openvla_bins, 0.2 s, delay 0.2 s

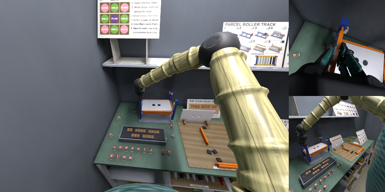R -35 -10 930, 1 33 94, 100 1 -2, 12. Base. Camera 805, 0 -81 -58

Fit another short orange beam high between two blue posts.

128 128 128 128 128 128 0 128 128 128
